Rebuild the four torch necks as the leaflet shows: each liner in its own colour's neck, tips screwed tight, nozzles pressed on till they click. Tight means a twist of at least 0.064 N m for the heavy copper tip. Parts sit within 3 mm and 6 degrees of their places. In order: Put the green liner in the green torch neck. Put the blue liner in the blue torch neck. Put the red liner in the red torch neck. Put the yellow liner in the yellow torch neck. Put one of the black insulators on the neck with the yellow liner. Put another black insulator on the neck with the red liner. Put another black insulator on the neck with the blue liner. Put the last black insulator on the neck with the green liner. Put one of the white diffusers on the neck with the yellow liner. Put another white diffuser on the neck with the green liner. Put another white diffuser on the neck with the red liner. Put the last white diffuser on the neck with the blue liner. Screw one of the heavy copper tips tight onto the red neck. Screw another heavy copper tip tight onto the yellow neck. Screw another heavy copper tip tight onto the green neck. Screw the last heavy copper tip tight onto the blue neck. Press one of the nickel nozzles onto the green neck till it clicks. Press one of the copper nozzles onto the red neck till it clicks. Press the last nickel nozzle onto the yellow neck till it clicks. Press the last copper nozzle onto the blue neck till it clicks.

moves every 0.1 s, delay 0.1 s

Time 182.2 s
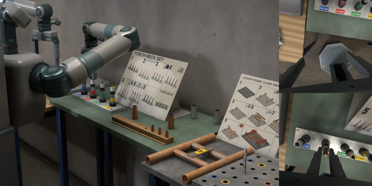C517 R433659841500600500576500435021e483593772 L380633814500600500583500444128e304559851

R500499499500469500500
hold
R500499498500497500500
R499499498500499500479
R499499499500500500500
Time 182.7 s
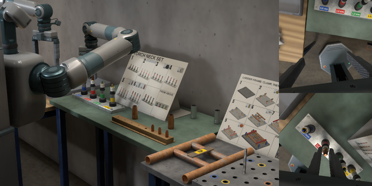C517 R433659841500600500597500476021e483596772 L379633814500600500583500444128e304559851

hold
hold
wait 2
R500499499500522500500
R500499499500543500500
R500499499500558500500e497489499
